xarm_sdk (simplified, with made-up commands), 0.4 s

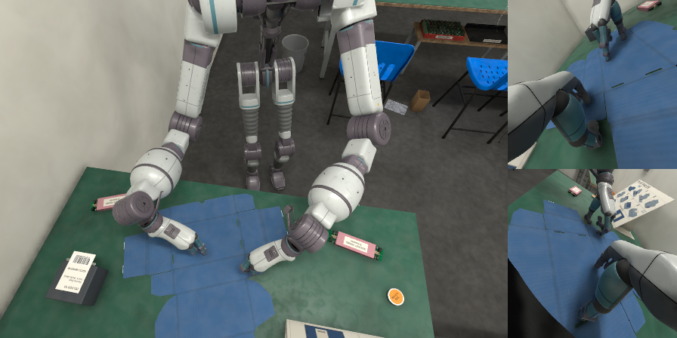R 629 -398 21, 1 0 -100, 62 78 0, 71, tips 21 -4 153, 21 119 155, 9 54 93. L 733 -162 1, 4 -9 -100, -30 95 -10, 28, tips 23 -25 133, 24 -92 135, 8 -55 93. Base. Camera 897 -195 930, -50 6 -86, 15 99 -2
right.set_servo_cartesian([629.3, -398.5, 20.7, 179.8, 0.4, 141.5])
right.set_gripper_position(506)
right.move_thumb(20.6, -4.4, 152.9)
right.move_index(20.9, 119.4, 154.6)
right.move_middle(8.7, 54.2, 93.1)
left.set_servo_cartesian([732.6, -162.3, 1.2, -174.4, 0.3, -162.3])
left.set_gripper_position(199)
left.move_thumb(23.2, -25.0, 132.9)
left.move_index(24.5, -91.8, 135.1)
left.move_middle(8.5, -54.6, 93.0)
base.move(0.0, 0.0, 0.0)

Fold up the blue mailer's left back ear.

right.set_servo_cartesian([629.5, -399.3, 3.8, 179.7, 0.0, 141.5])
right.set_gripper_position(503)
right.move_thumb(21.6, -3.4, 153.9)
right.move_index(21.7, 119.5, 154.7)
right.move_middle(8.7, 54.3, 93.2)
left.set_servo_cartesian([735.5, -174.5, -1.7, -174.4, 0.3, -162.3])
left.set_gripper_position(198)
left.move_thumb(23.6, -24.8, 133.2)
left.move_index(24.2, -91.9, 135.1)
left.move_middle(8.2, -54.1, 92.5)
base.move(0.1, 0.1, 0.0)
